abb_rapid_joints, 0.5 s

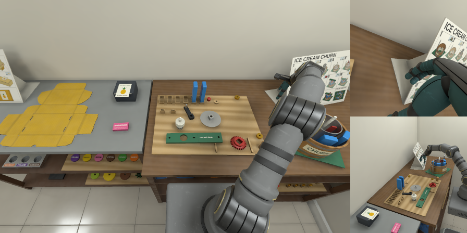R joints 33 45 -8 62 15 39 -7, 568 -351 1020, 3 7 -100, 80 -59 -2, 64, tips 12 1 105, 20 77 105, 6 77 105. Torso joints 577. Base. Head 0 52. Camera 15 158 1542, 61 0 -79, 0 -100 0
MoveAbsJ [32.6,44.6,-8.2,61.6,14.9,38.9,-7.3], vmax, fine, tool0;
g_MoveTo 63.5;
Set_thumb [12.3,1.1,104.6];
Set_index [20.1,77.1,105.4];
Set_middle [5.8,77.3,105.2];
Set_torso [577.1];
Set_base [0.0,0.0,0.0];
Set_head [0.0,52.1];

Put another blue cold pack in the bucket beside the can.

MoveAbsJ [23.5,42.8,-4.1,64.4,14.5,37.9,-5.9], vmax, fine, tool0;
g_MoveTo 63.8;
Set_thumb [12.3,1.4,104.6];
Set_index [20.1,77.3,105.4];
Set_middle [5.7,77.5,105.2];
Set_base [0.0,0.1,0.0];
Set_head [-0.2,52.0];
